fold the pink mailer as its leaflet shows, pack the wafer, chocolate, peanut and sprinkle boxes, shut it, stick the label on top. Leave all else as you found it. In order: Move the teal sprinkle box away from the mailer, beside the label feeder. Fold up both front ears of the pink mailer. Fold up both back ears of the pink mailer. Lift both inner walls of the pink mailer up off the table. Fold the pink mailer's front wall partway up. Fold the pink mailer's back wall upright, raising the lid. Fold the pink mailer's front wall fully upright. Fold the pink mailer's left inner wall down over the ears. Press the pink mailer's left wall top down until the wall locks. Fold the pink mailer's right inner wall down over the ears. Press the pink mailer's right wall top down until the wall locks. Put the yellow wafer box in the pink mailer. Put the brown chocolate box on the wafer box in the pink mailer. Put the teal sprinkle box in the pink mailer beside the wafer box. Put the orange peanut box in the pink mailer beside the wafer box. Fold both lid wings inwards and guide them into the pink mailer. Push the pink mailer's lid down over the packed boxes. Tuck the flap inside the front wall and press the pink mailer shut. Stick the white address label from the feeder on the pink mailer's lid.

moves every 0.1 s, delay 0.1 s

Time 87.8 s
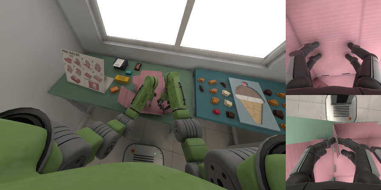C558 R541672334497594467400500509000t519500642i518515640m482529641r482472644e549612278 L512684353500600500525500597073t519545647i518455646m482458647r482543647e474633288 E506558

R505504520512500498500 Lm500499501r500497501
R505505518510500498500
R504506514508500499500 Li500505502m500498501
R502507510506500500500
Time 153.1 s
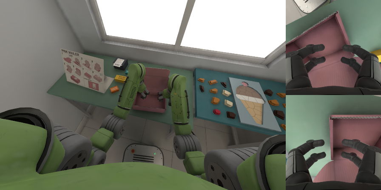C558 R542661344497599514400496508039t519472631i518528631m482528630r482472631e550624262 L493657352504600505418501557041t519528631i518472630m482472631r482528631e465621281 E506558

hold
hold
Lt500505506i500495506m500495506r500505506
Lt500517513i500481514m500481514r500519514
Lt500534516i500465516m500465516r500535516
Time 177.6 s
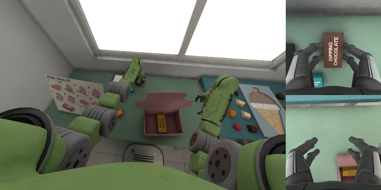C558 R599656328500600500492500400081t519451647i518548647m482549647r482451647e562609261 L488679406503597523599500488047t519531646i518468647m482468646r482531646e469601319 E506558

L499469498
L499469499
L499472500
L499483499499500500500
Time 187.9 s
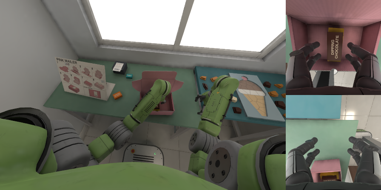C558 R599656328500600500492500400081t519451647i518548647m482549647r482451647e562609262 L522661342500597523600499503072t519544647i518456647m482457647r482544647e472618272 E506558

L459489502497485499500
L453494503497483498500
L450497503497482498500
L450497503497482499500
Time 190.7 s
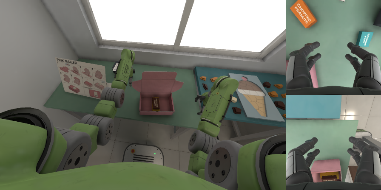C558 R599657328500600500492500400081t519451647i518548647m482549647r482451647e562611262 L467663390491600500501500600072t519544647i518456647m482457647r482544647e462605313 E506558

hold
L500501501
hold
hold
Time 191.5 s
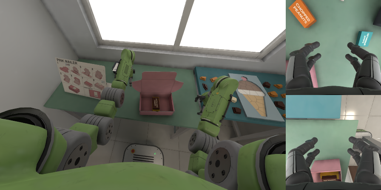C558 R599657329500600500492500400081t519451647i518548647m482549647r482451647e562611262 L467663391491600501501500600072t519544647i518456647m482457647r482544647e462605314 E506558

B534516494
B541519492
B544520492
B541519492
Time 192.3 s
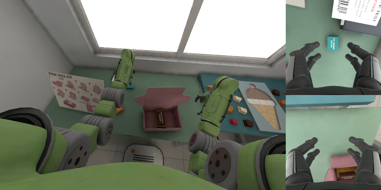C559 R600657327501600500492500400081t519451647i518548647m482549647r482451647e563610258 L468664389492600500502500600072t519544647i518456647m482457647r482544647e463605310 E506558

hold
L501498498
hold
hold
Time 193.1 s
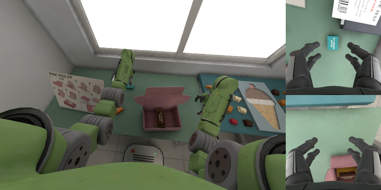C558 R599657328500600500492500400081t519451647i518548647m482549647r482451647e562611261 L468664390492600500501500600072t519544647i518456647m482457647r482544647e462605313 E506558

hold
hold
hold
hold
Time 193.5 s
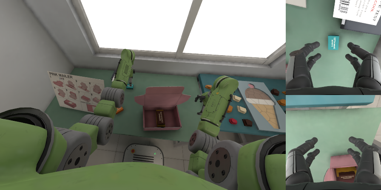C558 R599657328500600500492500400081t519451647i518548647m482549647r482451647e562611262 L467664390491600501501500600072t519544647i518456647m482457647r482544647e462605313 E506558

L499515499t500497500i500503500m500503500r500497500
L498531499t500495500i500505500m500505500r500495500
L498534498t500495500
L499529499500501500500t500495500i500505500m500505500r500495500
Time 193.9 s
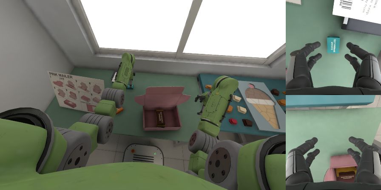C558 R599657328500600500492500400081t519451647i518548647m482549647r482451647e562611262 L467673390491600500502500600065t519541647i518459647m482459647r482541647e462607314 E506558

L499525499t500495500i500505500m500505500r500495500
L500520499t500495500i500505500m500505500r500495500
L499511499t500495500i500505500m500505500r500495500
L499503499t500495500i500505500m500505500r500495500
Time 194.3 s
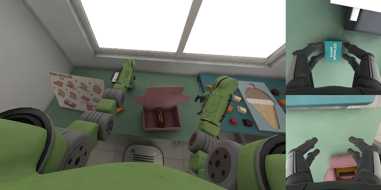C558 R599657328500600500492500400081t519451647i518548647m482549647r482451647e562611262 L467683390491600499502501600054t519535647i518465647m482465647r482536647e462609314 E506558

Lt500495500i500505500m500505500r500495500
Lt500495500i500505500m500505500r500495500
Lt500495500i500505500m500505500r500495500
Lt500495500i500505500m500505500r500495500
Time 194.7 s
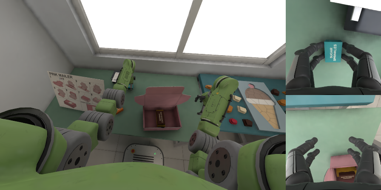C558 R599657328500600500492500400081t519451647i518548647m482549647r482451647e562611262 L467683390491600500502500600043t519529647i518470647m482470647r482530647e462610314 E506558

Lt500499500i500501500m500501500r500495500
Lt500497499i500505499m500505499r500496499
Lt500493498i500511497m500510497r500491497
Lt500489497i500516496m500516496r500486496
Lt500490497m500515496
Li500514496
L500498498
hold
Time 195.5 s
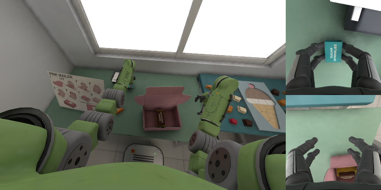C558 R599657328500600500492500400081t519451647i518548647m482549647r482451647e562611262 L467683390491600500502500600038t519527646i518472647m482473646r482527646e462610314 E506558

hold
L499498499
hold
hold
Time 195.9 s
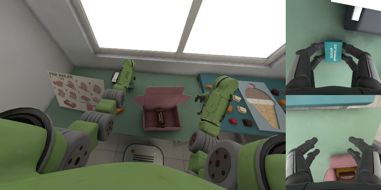C558 R599657328500600500492500400081t519451647i518548647m482549647r482451647e562611262 L467683390491600500502500600038t519527646i518472646m482473646r482527646e462610314 E506558

L500482499
L500465498
L499461494
L498465488
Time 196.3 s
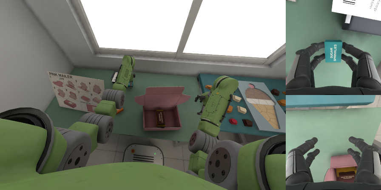C558 R599657328500600500492500400081t519451647i518548647m482549647r482451647e562611262 L467674390491600501503500600038t519527646i518472646m482473646r482527646e462609313 E506558

L497472479500501499500
L496479468499501498500
L494486457499502498500
L493491451499502498500
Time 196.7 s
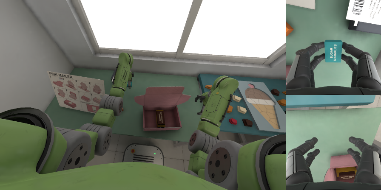C558 R599657328500600500492500400081t519451647i518548647m482549647r482451647e562611262 L466663379493600501504499600038t519527646i518472646m482473646r482527646e460611305 E506558

L493493447499502498500
L493493447498502498500
L491493447498502498500
L489493448498503498500
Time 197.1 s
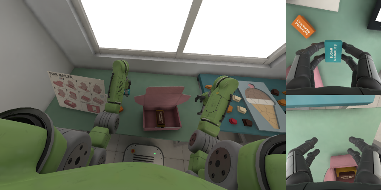C558 R599657328500600500492500400081t519451647i518548647m482549647r482451647e562611262 L464660357497600501507499600038t519527646i518472646m482473646r482527646e457618285 E506558

L487493449498503498500
L487494453499502498500
L492496470
L497499489
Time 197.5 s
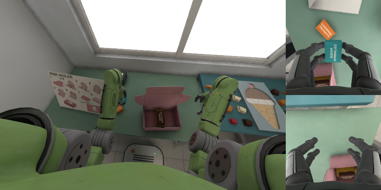C558 R599657328500600500492500400081t519451647i518548647m482549647r482451647e563611263 L459657337500600502511499599038t519527646i518472646m482473646r482527646e454618265 E506558

hold
L500500500
Re500501500 L500499499499500500500e500492499
Re500502500 Le500492498 B495496502
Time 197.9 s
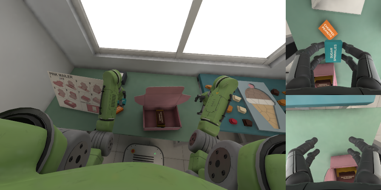C558 R599657328500600500492500400081t519451647i518548647m482549647r482451647e562611262 L459657336500600500511500599038t519527646i518472646m482473646r482527646e454618262 E506558

B485489505
B475480509
L502496494501500500500 B466473513
B459468515
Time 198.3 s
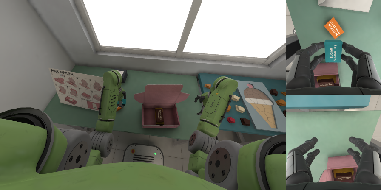C558 R600658327501600500492500400081t519451647i518548647m482549647r482451647e563612261 L460658335500600499511501599038t519527646i518472646m482473646r482527646e454617262 E506558

B454464516
B451462517
L500501501 B452462518
B454464517
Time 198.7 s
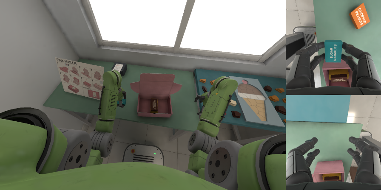C558 R599658328500600500492500400081t519451647i518548647m482549647r482451647e561612265 L459657336500600500511500599038t519527646i518472646m482473646r482527646e452617266 E506558

B459467515
L499500501 B465473513
B474479510
B483487506
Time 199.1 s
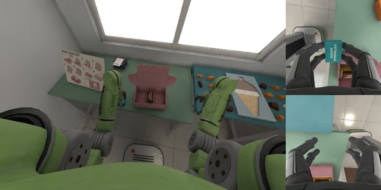C558 R599658329500600500492500400081t519451647i518548647m482549647r482451647e561612266 L459657337500600500511500599038t519527646i518472646m482473646r482527646e452617266 E506558

hold
hold
hold
hold
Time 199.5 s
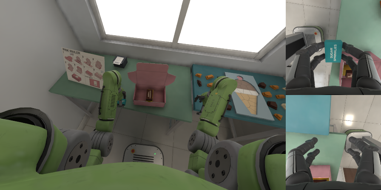C558 R599658329500600500492500400081t519451647i518548647m482549647r482451647e562612263 L459658336500600500511500599038t519527646i518472646m482473646r482527646e453617263 E506558

hold
hold
hold
hold
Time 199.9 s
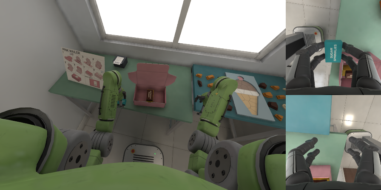C558 R599658328500600500492500400081t519451647i518548647m482549647r482451647e562612263 L459658336500600500511500599038t519527646i518472646m482473646r482527646e453617262 E506558

hold
hold
L519500506
L539500511500500501500
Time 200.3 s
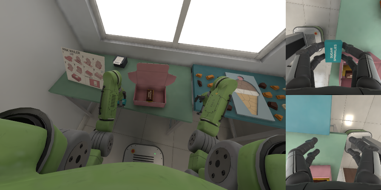C558 R599658328500600500492500400081t519451647i518548647m482549647r482451647e563612262 L460658336500600500511500599038t519527646i518472646m482473646r482527646e454617262 E506558

L547500513501499502500
L548500513501499502500
L547500514
L546500514500500501500
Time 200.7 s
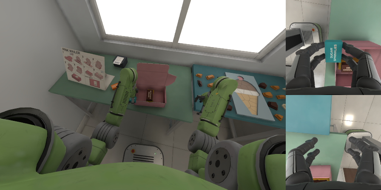C558 R599658328500600500492500400081t519451647i518548647m482549647r482451647e562612263 L480658343497600500510500600038t519527646i518472646m482473646r482527646e459618271 E506558

L546500514
L547500514501499501500
L546500514
L547500514501499500500
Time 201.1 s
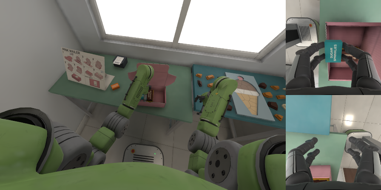C558 R599658328500600500492500400081t519451647i518548647m482549647r482451647e562612262 L500659350494600500509501600038t519527646i518472646m482473646r482527646e469616282 E506558

L547500514501500501500
L546500513501500501500
L546500514
L543499513501499500500
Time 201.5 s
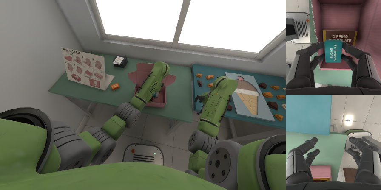C558 R599658328500600500492500400081t519451647i518548647m482549647r482451647e562612262 L521660357492600500509501600038t519527646i518472646m482473646r482527646e481612293 E506558

L526499507
L508499502
hold
hold
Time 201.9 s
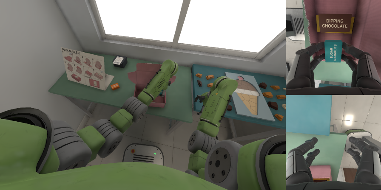C558 R599658328500600500492500400081t519451647i518548647m482549647r482451647e562612262 L530660360491600500508501600038t519527646i518472646m482473646r482527646e489607298 E506558

hold
L499499499
hold
hold
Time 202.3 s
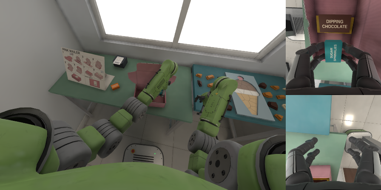C558 R599658328500600500492500400081t519451647i518548647m482549647r482451647e562612262 L530660360491600500508500600038t519527646i518472646m482473646r482527646e489608299 E506558

hold
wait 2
L499512501e501508502
L500525504501501500500
L499532503
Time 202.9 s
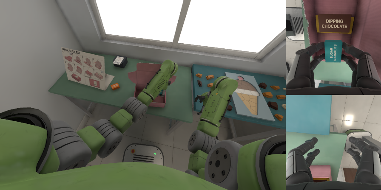C558 R599657328500600500492500400081t519451647i518548647m482549647r482451647e562612262 L530661361492600501508500600038t519527646i518472646m482473646r482527646e489608299 E506558

L500532501
L499532499
L499526499
L498521499
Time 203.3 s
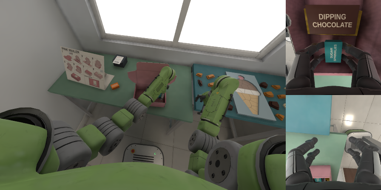C558 R599656328500600500492500400081t519451647i518548647m482549647r482451647e562611262 L530675361491600501509500600038t519527646i518472646m482473646r482527646e489612299 E506558

L499515499
L499507499
hold
hold
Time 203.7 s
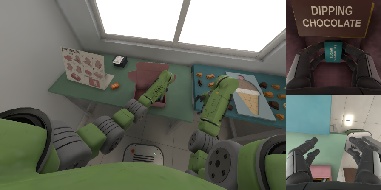C558 R599656328500600500492500400081t519451647i518548647m482549647r482451647e562611262 L530682362491600501509500600038t519527646i518472646m482473646r482527646e489614299 E506558

L499499499
Lt500493499i500510498m500510498r500490498
Lt500498499i500503499m500503499r500497499
Lt500501500i500499500m500499500r500501500
Lt500501500i500499500m500499500r500501500
Lt500502500i500498500m500498500r500502500
Lt500502500i500498500m500498500r500502500
Lt500506500i500495500m500495500r500505500
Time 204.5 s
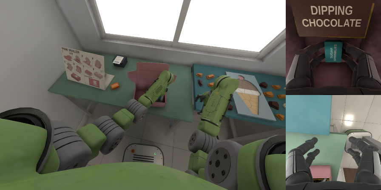C558 R599656328500600500492500400081t519451647i518548647m482549647r482451647e562611262 L530682362491600501509499600044t519530647i518470647m482470647r482530647e489614299 E506558

Lt500510500i500490500m500490500r500510500
Lt500515500i500485500m500485500r500515500
Li500488500
hold
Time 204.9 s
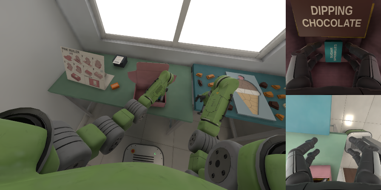C558 R599656328500600500492500400081t519451647i518548647m482549647r482451647e562611262 L530682362491600501509499600067t519542647i518459647m482459647r482541647e489614299 E506558

hold
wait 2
L499498499
L499492498
L499484498
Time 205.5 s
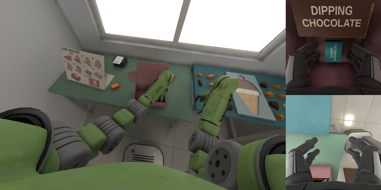C558 R599656328500600500492500400081t519451647i518548647m482549647r482451647e562611262 L530682362491600501509499600076t519546647i518454647m482454647r482546647e489614299 E506558

L499472498
L498461497
L495459496
L490462497
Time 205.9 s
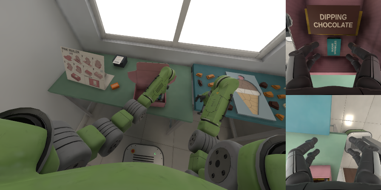C558 R599656328500600500492500400081t519451647i518548647m482549647r482451647e562611262 L530670361492600502509499600076t519546647i518454647m482454647r482546647e489612298 E506558

L479472498
L467482498
L456490499499499501500
L450495500499497501500
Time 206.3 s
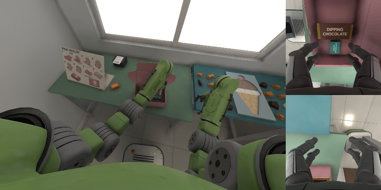C558 R599656328500600500492500400081t519451647i518548647m482549647r482451647e562611262 L522658360492600502509499600076t519546647i518454647m482454647r482546647e484610296 E506558

L448498500499495502500
L447499499499493502500
L447499500499492502500
L448498500499491503500
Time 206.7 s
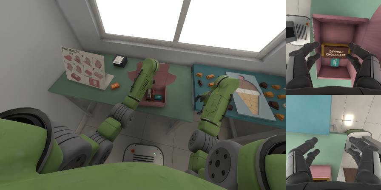C558 R599656328500600500492500400081t519451647i518548647m482549647r482451647e562611262 L500657359491600500501500600076t519546647i518454647m482454647r482546647e473613292 E506558

L448498501499491503500
L448499502498491503500
L449500506499490503500
L452500511499490503500
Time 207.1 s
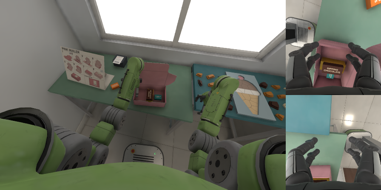C558 R599656328500600500492500400081t519451647i518548647m482549647r482451647e562611262 L478656360488599497488501599076t519546647i518454647m482454647r482546647e464613290 E506558

Re500501501 L455500519499491503500e487489516
L457501525500491503500e488488522
L460503529500491503500
L463505531500491503500
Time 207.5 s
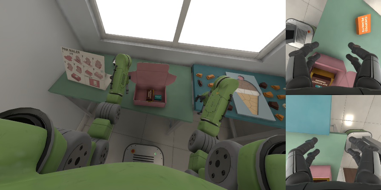C558 R599657328500600500492500400081t519451647i518548647m482549647r482451647e563612263 L458657367485599494474502596076t519546647i518454647m482454647r482546647e458610296 E506558

L465506535501491503500
L467508537501491503500
L468509538501491503500
L472509536502492503500
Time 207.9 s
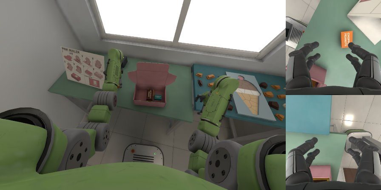C558 R599656328500600500492500400081t519451647i518548647m482549647r482451647e563612262 L442660382482598490460502592076t519546647i518454647m482454647r482546647e453605311 E506558

L483505522502495502500
L495501507
hold
hold
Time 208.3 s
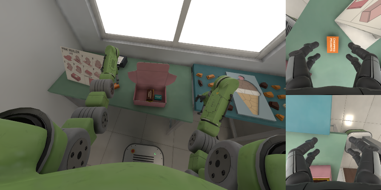C558 R599656328500600500492500400081t519451647i518548647m482549647r482451647e563612261 L433663391480597489453501588076t519546647i518454647m482454647r482546647e450598320 E506558

hold
hold
R500500500
L501500499
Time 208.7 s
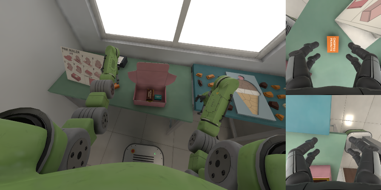C558 R599656328500600500492500400081t519451647i518548647m482549647r482451647e563612262 L433662392480597490453500588076t519546647i518454647m482454647r482546647e449599321 E506558

hold
hold
hold
hold
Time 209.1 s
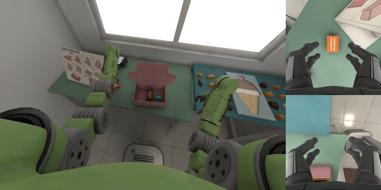C558 R599656328500600500492500400081t519451647i518548647m482549647r482451647e563612262 L434663392480597490453500588076t519546647i518454647m482454647r482546647e450599321 E506558

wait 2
L497516497t500495500i500505500m500505500r500495500
L495531495500499500500
L496533495t500495500i500505500m500505500r500495500
L497528497t500495500i500505500m500505500r500495500
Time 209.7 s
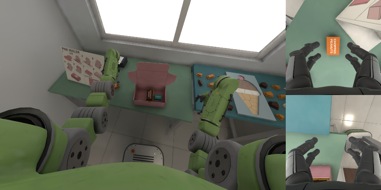C558 R599656328500600500492500400081t519451647i518548647m482549647r482451647e563612262 L433670391480597489453500588069t519543647i518457647m482457647r482543647e449601320 E506558

L498525498t500495500i500505500m500505500r500495500
L500520498t500495500i500505500m500505500r500495500
L501512498t500495500i500505500m500505500r500495500
L500504498t500495500i500505500m500505500r500495500
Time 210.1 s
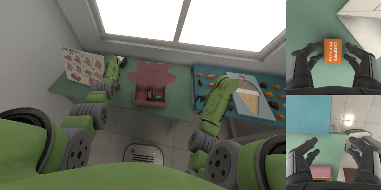C558 R599656328500600500492500400081t519451647i518548647m482549647r482451647e563612262 L432681390480597489452500588058t519537647i518463647m482463647r482537647e449602321 E506558

L500500499t500495500i500505500m500505500r500495500
Lt500495500i500505500m500505500r500495500
Lt500495500i500505500m500505500r500495500
Lt500495500i500505500m500505500r500495500
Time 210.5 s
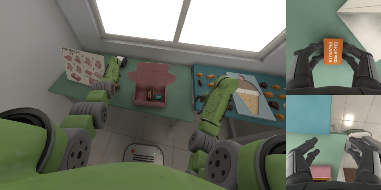C558 R599656328500600500492500400081t519451647i518548647m482549647r482451647e563612262 L432682391480597489452500588046t519530647i518468647m482468647r482532647e449602322 E506558

Lt500500499i500501500m500505500r500495500
Lt500498499i500503499m500502499r500498499
Lt500494498i500509498m500507498r500493498
Lt500490498i500514497m500512497r500488497
L499497498t500489498i500515497m500514497r500486497
L499483498
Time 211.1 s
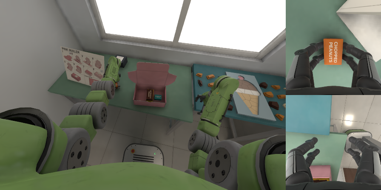C558 R599656328500600500492500400081t519451647i518548647m482549647r482451647e563612262 L432682390480597489452500588043t519529646i518470647m482470646r482529646e449602322 E506558

L500467498
L500460498i500514496
L502461496
L511468486499501499500
